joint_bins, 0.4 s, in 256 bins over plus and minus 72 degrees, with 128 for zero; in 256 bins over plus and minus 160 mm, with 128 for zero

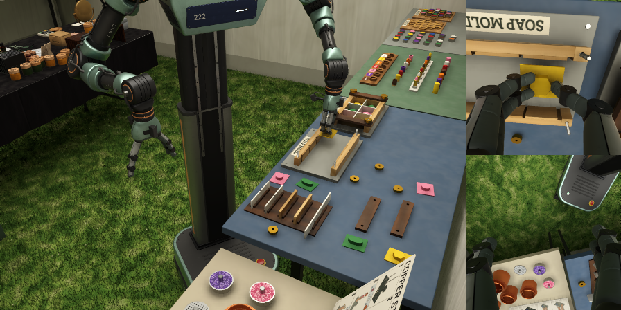R joints -28 33 132 29 -98 -91, 268 -309 192, 0 0 -100, -38 92 0, 126, tips 0 -75 146, 12 74 147, -12 74 147. L joints -48 46 113 35 -59 -36, 181 393 75, 2 -3 -100, -58 81 -3, 20, tips 0 18 144, 12 -18 146, -12 -19 146. Torso joints 931. Base. Camera 1320 -484 881, -77 32 -55, 40 91 -4

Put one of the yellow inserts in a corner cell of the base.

128 128 128 128 128 128 255 128 128 128 128 128 128 128 128 128 127 128 128 127 129 128 9 128 128 128 128 128 128 128 128 128 128 128 128 128
